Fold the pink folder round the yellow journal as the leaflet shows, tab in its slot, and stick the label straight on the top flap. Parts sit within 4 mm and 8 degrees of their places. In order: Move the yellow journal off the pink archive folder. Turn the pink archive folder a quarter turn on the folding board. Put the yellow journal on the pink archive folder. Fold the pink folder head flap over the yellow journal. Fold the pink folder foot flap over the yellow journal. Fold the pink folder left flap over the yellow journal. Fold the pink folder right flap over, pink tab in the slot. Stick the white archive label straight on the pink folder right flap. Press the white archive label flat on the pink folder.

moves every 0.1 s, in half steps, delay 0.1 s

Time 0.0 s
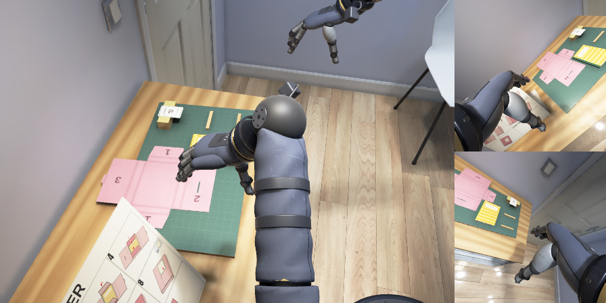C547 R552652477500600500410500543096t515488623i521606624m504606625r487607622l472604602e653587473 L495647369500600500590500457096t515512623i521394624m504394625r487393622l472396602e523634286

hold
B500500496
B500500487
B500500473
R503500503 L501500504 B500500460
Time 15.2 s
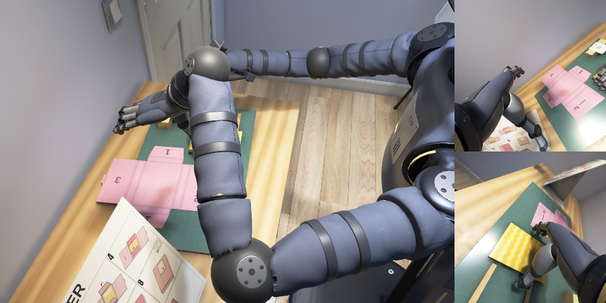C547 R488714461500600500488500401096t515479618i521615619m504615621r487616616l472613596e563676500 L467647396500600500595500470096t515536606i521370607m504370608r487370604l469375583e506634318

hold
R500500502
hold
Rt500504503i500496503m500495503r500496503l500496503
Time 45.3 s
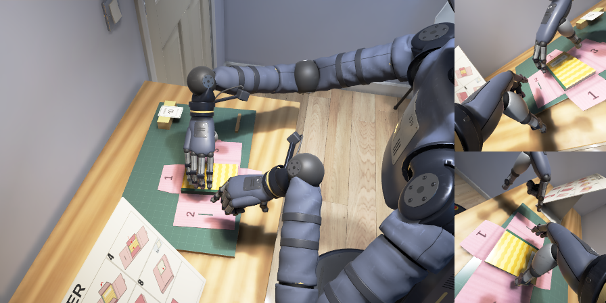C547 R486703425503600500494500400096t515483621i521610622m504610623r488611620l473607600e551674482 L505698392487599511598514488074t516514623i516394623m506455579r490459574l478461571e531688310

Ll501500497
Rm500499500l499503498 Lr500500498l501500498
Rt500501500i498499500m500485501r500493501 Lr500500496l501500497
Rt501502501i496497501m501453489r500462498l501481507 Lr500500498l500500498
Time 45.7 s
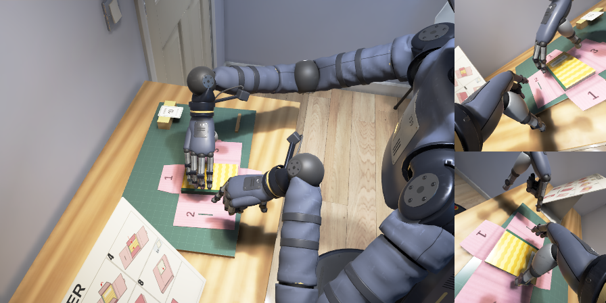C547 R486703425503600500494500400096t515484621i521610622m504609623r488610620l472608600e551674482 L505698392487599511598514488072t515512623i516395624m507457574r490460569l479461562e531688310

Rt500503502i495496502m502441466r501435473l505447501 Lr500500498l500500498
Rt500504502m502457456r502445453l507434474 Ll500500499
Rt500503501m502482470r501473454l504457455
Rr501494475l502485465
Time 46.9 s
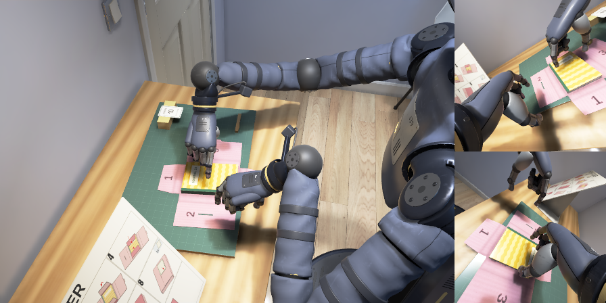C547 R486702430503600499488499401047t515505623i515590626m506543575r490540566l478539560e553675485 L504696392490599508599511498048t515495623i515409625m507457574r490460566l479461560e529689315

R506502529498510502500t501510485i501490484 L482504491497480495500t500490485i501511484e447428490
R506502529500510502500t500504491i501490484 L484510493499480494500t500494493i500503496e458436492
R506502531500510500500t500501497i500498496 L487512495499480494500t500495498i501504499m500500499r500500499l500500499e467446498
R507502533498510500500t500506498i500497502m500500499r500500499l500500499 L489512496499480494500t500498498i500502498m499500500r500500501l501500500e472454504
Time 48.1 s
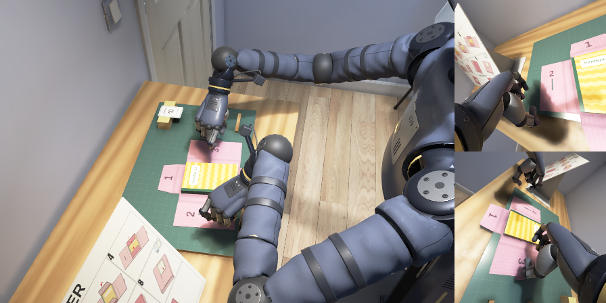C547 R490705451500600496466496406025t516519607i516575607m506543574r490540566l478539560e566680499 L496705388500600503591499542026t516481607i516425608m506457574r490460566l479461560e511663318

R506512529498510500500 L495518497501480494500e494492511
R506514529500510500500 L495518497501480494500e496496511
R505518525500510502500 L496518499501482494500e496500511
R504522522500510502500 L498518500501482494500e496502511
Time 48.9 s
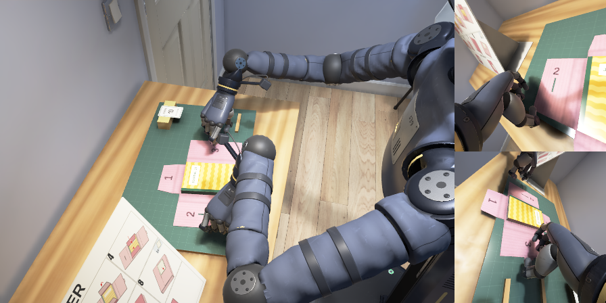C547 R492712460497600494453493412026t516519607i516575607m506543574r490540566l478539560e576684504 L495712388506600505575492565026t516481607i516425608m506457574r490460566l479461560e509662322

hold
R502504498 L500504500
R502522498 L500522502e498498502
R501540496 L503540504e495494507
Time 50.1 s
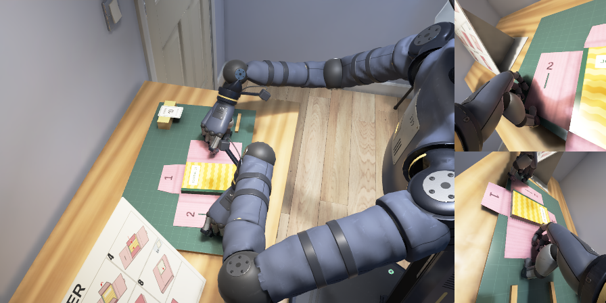C547 R492719458497600495453494412026t515518606i516575607m506543574r490540566l478539560e577687502 L496720390505600505575493566026t516481607i516424607m506457574r490460566l479461560e507658326

R500506488 L502502510i500501502e496492509
R500502490 L500500508
R500496488t503501500 L500494508
R500488488t504502499 L500488508i500504501e493480507
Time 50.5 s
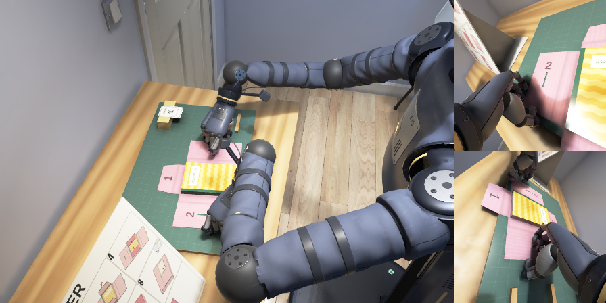C547 R492719457497600495453494412028t514517607i516575607m506543574r490540566l478539560e576687502 L496719391505600504575493566027t516481607i516421608m506457574r490460566l479461560e506656327

R500476488 L500478510i501506499e490466510
R500468488t503503498 L502470510i501508498e490460510
R500478488t503504498 L504478509i502510497e493474507
R500492490 Li502511497e497490505
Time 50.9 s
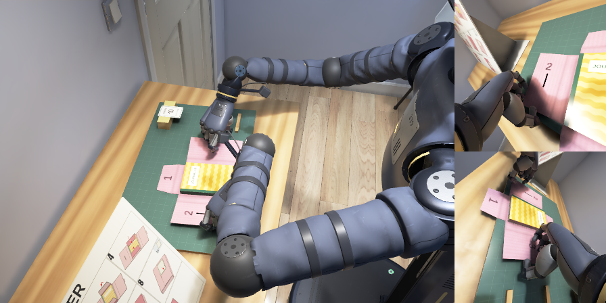C547 R492715456497600495453494412028t516516607i516575607m506543574r490540566l478539560e575686502 L496714392506600505575493566029t516482607i515419610m506457574r490460566l479461560e504650329

Rt502504498 Li502512496
L502500508i502512496
Rt502505498 Li502513496
Li502513496
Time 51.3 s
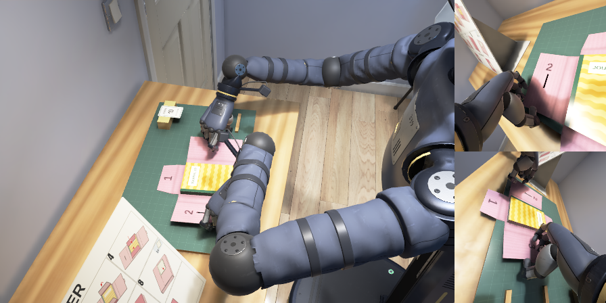C547 R492714456497600495453494412028t516517607i516575607m506543574r490540566l478539560e575685502 L495714392506600504574493566028t516482607i516421608m506457574r490460566l479461560e504649329

Rt502505497 Li502513496
Li502514496
hold
Li502514496
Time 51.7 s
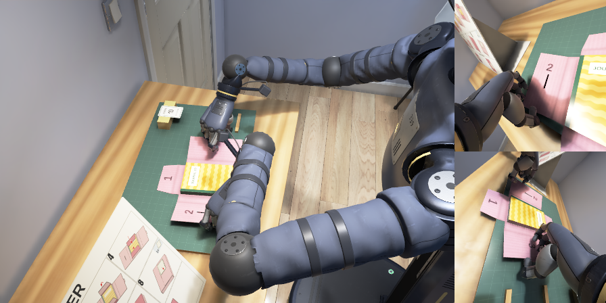C547 R492714456497600495453494412026t516518606i516575607m506543574r490540566l478539560e575685503 L495714391505600504574493567027t516482607i516422608m506457574r490460566l479461560e504649329

R500488482 L502490512502506500500e497488507
R501472473498504500500 L499472516502508500500i503515496e492462512
R500464467 L498464523i502514496e491458518
R498468470t501500500 L501466524500504498500e493464524
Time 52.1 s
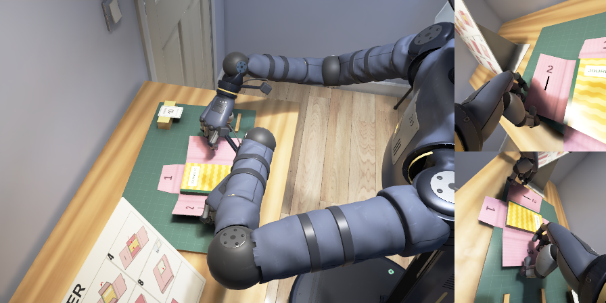C547 R492710453497600494452493413023t518521605i516575607m506543574r490540566l478539560e574685503 L495710393505600505576493565022t516481607i518433605m506457574r490460566l479461560e503645329

R497464474t499497502 L501466524i500501500e493458528
R499468474t498497502 L503468526i500497501e494456530
R498470472e491496494 L504470530i499495502e496456533
R496474470 L504472532i499494502e497464535
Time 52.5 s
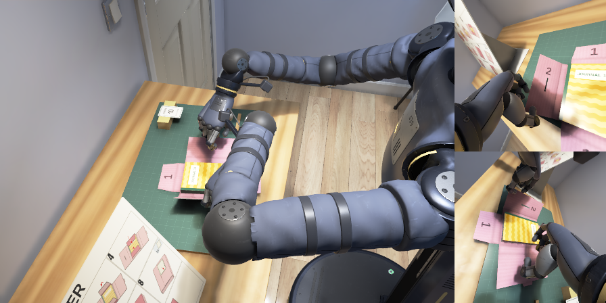C547 R491703447497600494451493413026t517519606i516575607m506543574r490540566l478539560e571683501 L495703399506600505577492564021t516481607i518434605m506457574r490460566l479461560e502636335

R496472482t500499500 L501470516i499494501e500466520
R500468502 L499468494i499495501e503458495
R501472504497514495500 L476478491500516500500i499496501e506462476
R498478492493532487500 L443490501500538500500e506476466
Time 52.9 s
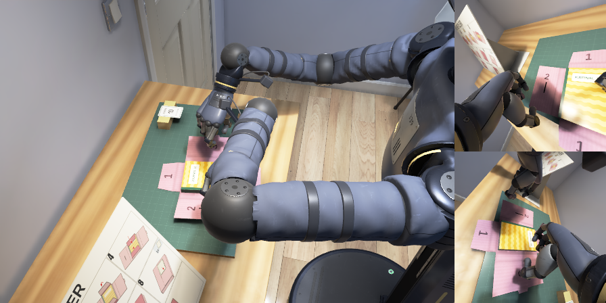C547 R491697445497600494450494414027t517518606i516575607m506543574r490540566l478539560e568681500 L495696401506600505578492563025t516482607i517426607m506457574r490460566l479461560e501628339

R497496476491542484500 L425504511500550498500e504498467
R494510469491544484500 L422508520502554498500e502512471
R496520470489544484500 L423514525502554500500
R496522472487544486500 L426514529502554502500
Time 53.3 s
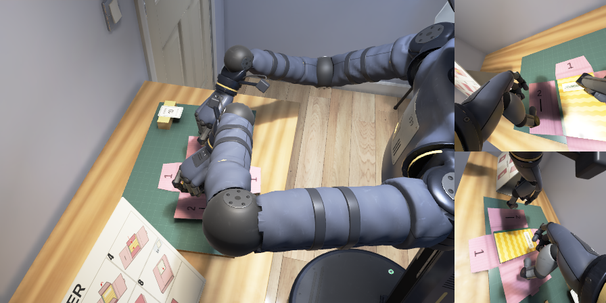C547 R490697439506599487425496433027t517518606i516575607m506543574r490540566l478539560e567682498 L479697404509600502595491530026t516481607i516425607m506457574r490460566l479461560e502626333

R499524476485544489500 L429518533500554500500
R500528478485544489500 L429522534500554500500
R498532482484542491500 L431526534502554500500e498516509
R499534484482542491500 L435534533502554500500
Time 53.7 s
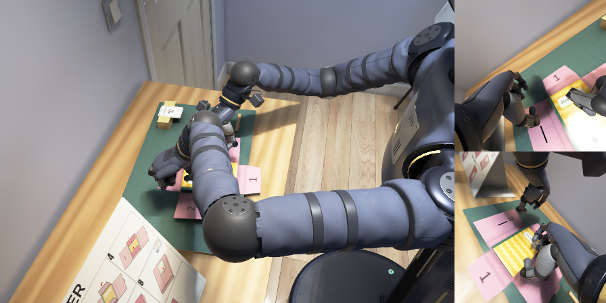C547 R490702433509596473408498462027t517518606i516575607m506543574r490540566l478539560e570688494 L464701411510599498599490490026t516481607i516425607m506457574r490460566l479461560e502629332

R502536489482544493500 L445546529502554502500
R501538496483544495500 L458558525502554502500
R502526498487530496500 L474544515500538502500
L491520506
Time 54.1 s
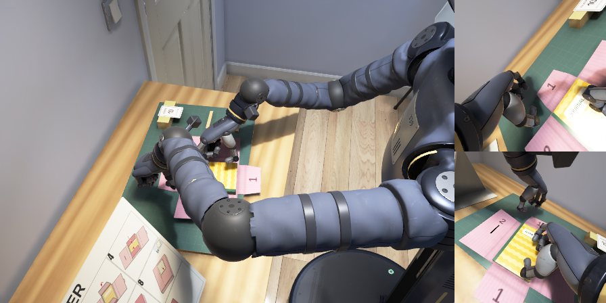C547 R490710431503591459400500493027t517518606i516575607m506543574r490540566l478539560e577697490 L453711416509599495588489453026t516481607i516425607m506457574r490460566l479461560e501636336

hold
L502502500502500500500
R500500500500500500500
hold
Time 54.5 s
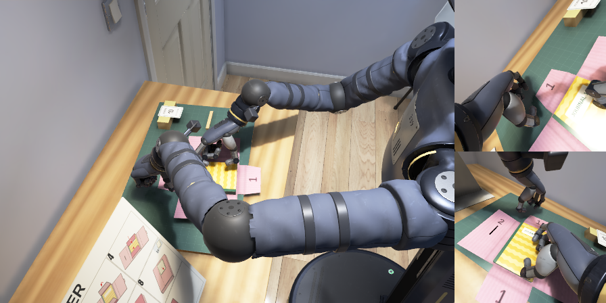C547 R490710431502591458400500495027t517518606i516575607m506543574r490540566l478539560e578698489 L452712417509599495586490450026t516481607i516425607m506457574r490460566l479461560e501638337

hold
R500486512507484503500 L515488501505498497500
R500466529515460505500 L537472503515492495500
R499464547522448508500 L551470502521488494500e507488454
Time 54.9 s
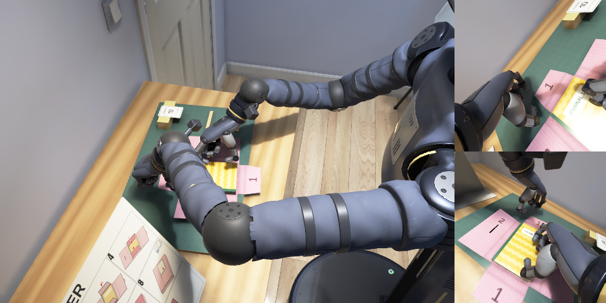C547 R490708433504592461401499486027t517518606i516575607m506543574r490540566l478539560e578697490 L454711417510599498587490451026t516481607i516425607m506457574r490460566l479461560e501638336

R501476557522446510500 L562482502523488493500e507496456
R503490565518446511500 L566492503524490495500e511506455
R503500567517444513500 L566498503524490495500
R501508567518444517500 L564502504524488495500
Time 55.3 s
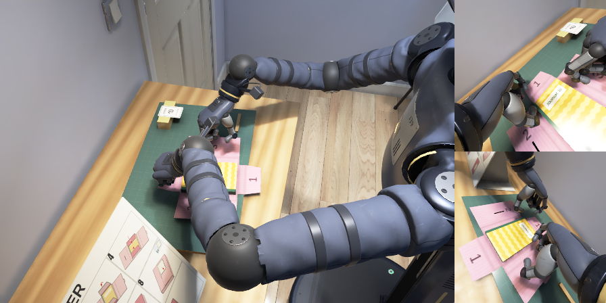C547 R490704446509597479415497448027t517518606i516575607m506543574r490540566l478539560e573687499 L468707418513598517590495457026t516481607i516425607m506457574r490460566l479461560e503637325

R504518562516444517500 L568510503523488493500
R503528556512444520500 L564514504524488495500
R503542546510446520500 L558524503524488495500
R502536530507462515500 L539532502516490497500e511538484
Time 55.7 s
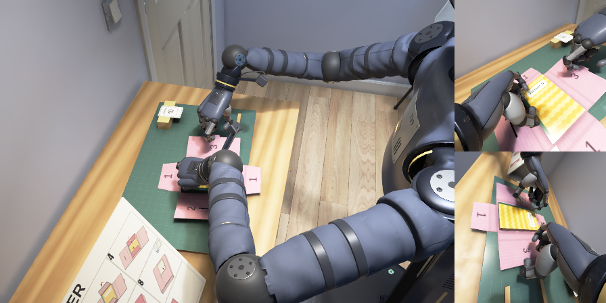C547 R491709460501600492445494417027t517518606i516575607m506543574r490540566l478539560e574682504 L482709420513593535594499466026t516481607i516425607m506457574r490460566l479461560e507644317

R500516510504484507500 L516534501
L504530499
L500528500
L500518500
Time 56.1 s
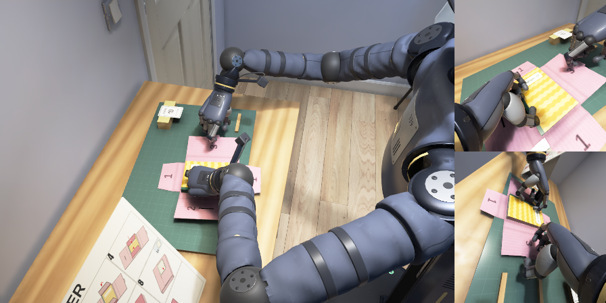C547 R490713462497600494455493411027t517518606i516575607m506543574r490540566l478539560e575683505 L485716420513591540595500469026t516482606i516425607m506457574r490460566l479461560e508651315

hold
hold
hold
L500514500500500500500i500499501
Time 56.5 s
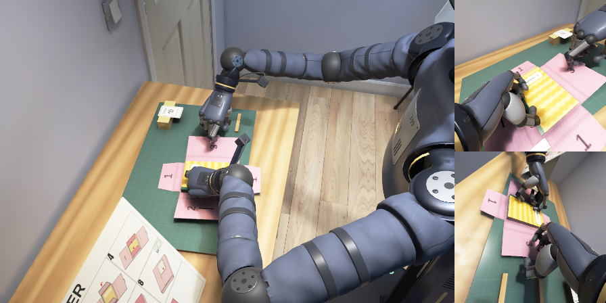C547 R491712462497600494455494411027t517518606i516575607m506543574r490540566l478539560e575683505 L485716420513591540595500469025t517481606i516425607m506457574r490460566l479461560e508652315

Lt499501501
R500508500
R500528500
R500542500 Lt498501501
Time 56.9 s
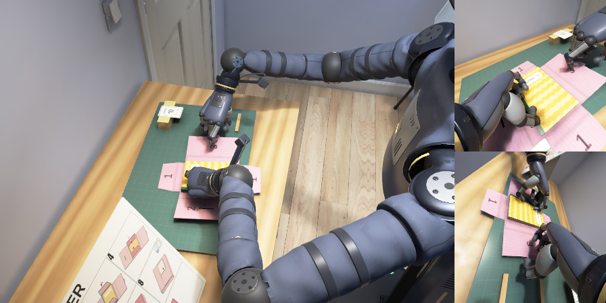C547 R491714462497600494455493411027t517518606i516575607m506543574r490540566l478539560e575683505 L485716420513590541595500468026t517481606i517425607m506457574r490460566l479461560e508652315

R498538498
R498526498
R499514496
R499510494 Lt498502501i499498501
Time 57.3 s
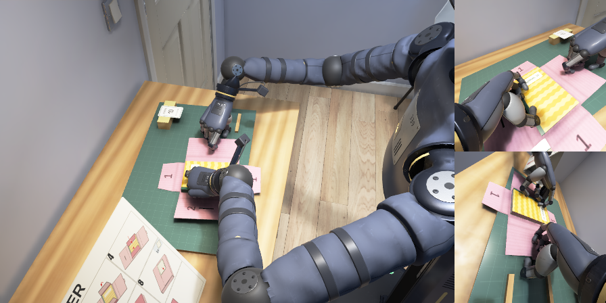C547 R491719462496600495455493411027t516518606i516575607m506543574r490540566l478539560e576685503 L485716420513590540595500469026t517481606i517425607m506457574r490460566l479461560e508652315

R498510490500500498500
R497510486 L500514500
R499510486t500501500 Lt498502501
R500510488
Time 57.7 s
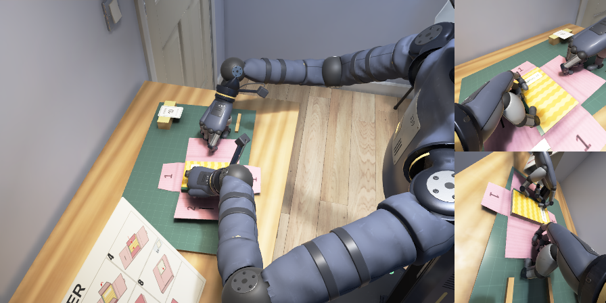C547 R491719460497600495455494411027t516518606i516575607m506543574r490540566l478539560e575685503 L485716421513590540595500468026t516481606i516425608m506457574r490460566l479461560e508652315

R500506490t501501500
R498500490
R498494488
R498486488
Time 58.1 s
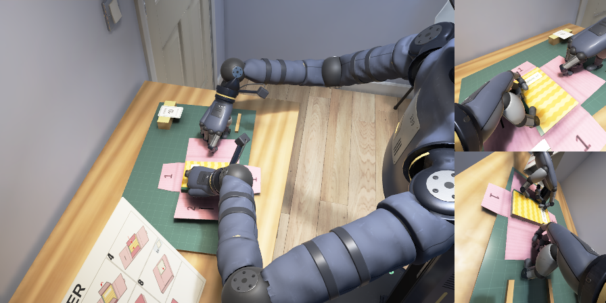C547 R491719459497600495455494411027t515517607i516575607m506543574r490540566l478539560e575685503 L485716421513590540595500468026t516482606i516424608m506457574r490460566l479461560e508652315

R500474488t503502499
R499466484t503503498
R498462480
R497460476t504504498
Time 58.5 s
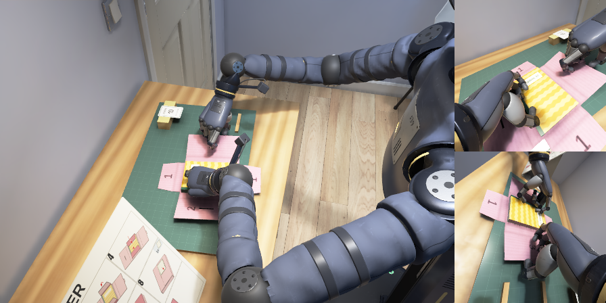C547 R491713458497600495455494411028t515517607i516575607m506543574r490540566l478539560e574684503 L485716421513591540595500468027t516482606i516424608m506457574r490460566l479461560e508651315

R498464472
R498468470
R498470470
R498472470 Lt499501501i499500501
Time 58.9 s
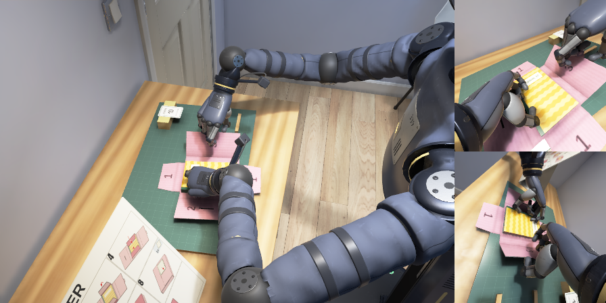C547 R490705453497600495455494411024t517520605i516575607m506543574r490540566l478539560e571682502 L485716421513590540595500468027t516482606i516424608m506457574r490460566l479461560e508652315

R498474468t501500500
R497472474t500499501 L502508498
R497468495t499499501 L502484498
R497468507499506496500t499499501 L494462499496502501500
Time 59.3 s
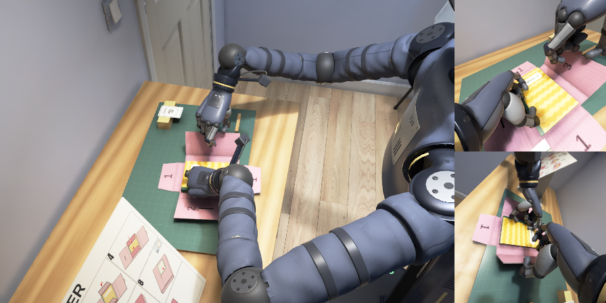C547 R490699447497600495455494411025t518520606i516575607m506543574r490540566l478539560e568680501 L485715420513591540595500469027t516482607i516424608m506457574r490460566l479461560e508652315

R499476496494526489500t498499500 L472446502488506502500t501500499i500500499e486446513
R500490480491546484500 L451446500480510502500e482432524
R498508468488552480500t499499500 L436454498476510503500t501499499e484436530
R495522464486552480500 L430468498476510505500
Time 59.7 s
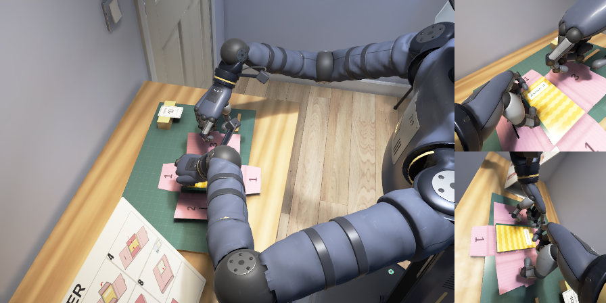C547 R490695445504599490435495424026t516519606i516575607m506543574r490540566l478539560e567679501 L478705420514594530593498464027t516482606i516424608m506457574r490460566l479461560e506642318

R497530466484552483500 L426482498476510505500
R498532472485554485500 L426494498476510505500
R500536478481554487500 L431512502476510505500
R500540482480552490500 L437530502476508505500
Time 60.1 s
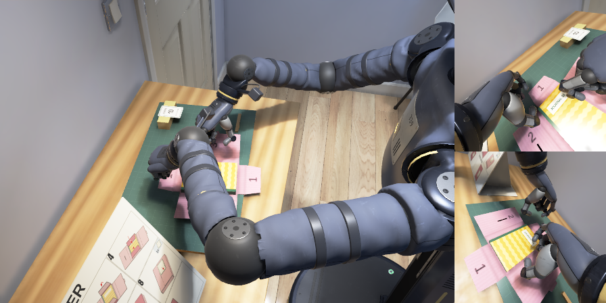C547 R490702437510596475410498456026t516518606i516575607m506543574r490540566l478539560e570686497 L462702419513598512590493458026t516482606i516424608m506457574r490460566l479461560e503634326

R502544487480550490500 L451552502477508507500e491510557
R503540493480544494500 L468556502481508506500
R502524498489526498500 L486532503489504504500
L498508500
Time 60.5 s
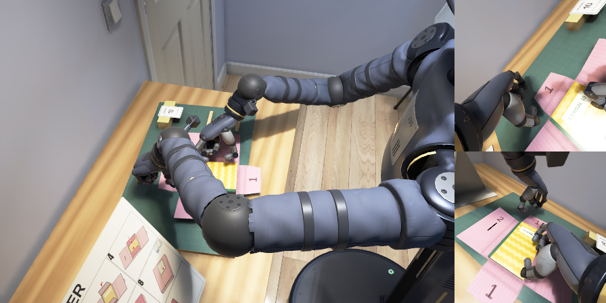C547 R490710434504591458401500489026t516518606i516575607m506543574r490540566l478539560e578696493 L452712419510599495588489454026t516482606i516424608m506457574r490460566l479461560e501636338

hold
hold
R501512494 L494514522506500511500
R500524490 L487526539512500520500
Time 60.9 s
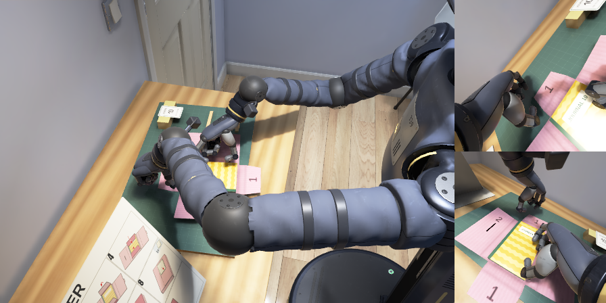C547 R490710434504591458400500491026t516518606i516575607m506543574r490540566l478539560e578696492 L452712419508600495588491454026t516482606i516424608m506457574r490460566l479461560e501637339

R501526494 L492530530513500522500
R500522498 L496528509510498520500
R500518498 L500522500507500513500
R500514498 L502518500
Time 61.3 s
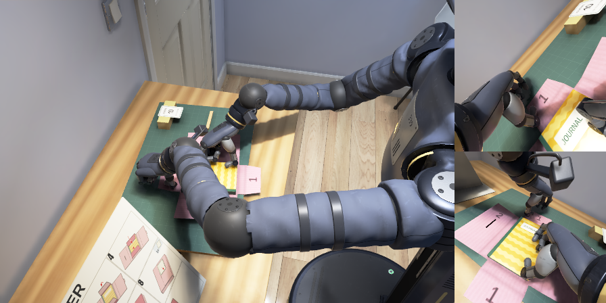C547 R490716433504591458400500490026t516518606i516575607m506543574r490540566l478539560e580698491 L450719424493600503589507454026t516482606i516424608m506457574r490460566l479461560e501642341

hold
R500512500500500498500 L500512500
R500512502 Lt501501501
R501512504
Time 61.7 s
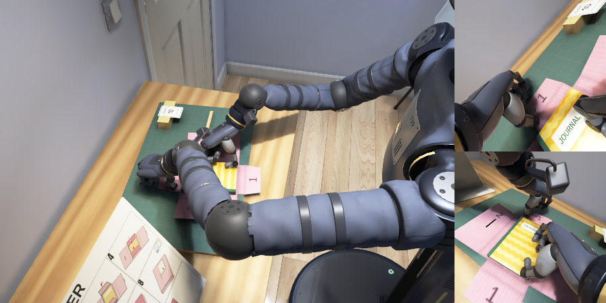C547 R490716433504591458400500490026t517519606i516575607m506543574r490540566l478539560e580698491 L450719425492600504588509454026t515481606i516424608m506457574r490460566l479461560e501644341

R499512506
R500512508
Rt498499501 Lt501502501
Rt497499501i499501501
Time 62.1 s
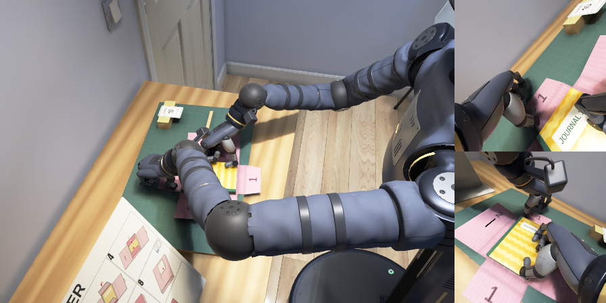C547 R490716434504591458400500490025t518519606i516575607m506543574r490540566l478539560e580698491 L450719424492600504588509454026t516481606i516424608m506457574r490460566l479461560e501644341

hold
Rt496498500
Rt495498500
hold
Lt501502501
Ri499501501
Rt497498500
R499512506
R500512508
R500512510i499502501
R500512510
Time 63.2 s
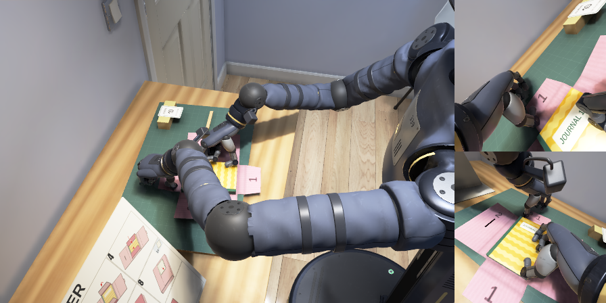C547 R490716434504591458400500490026t517518606i516575608m506543574r490540566l478539560e580698491 L450719424492600504588509454026t516481606i516424608m506457574r490460566l479461560e501644341

R500512510t498498500
Lt501503501
hold
hold
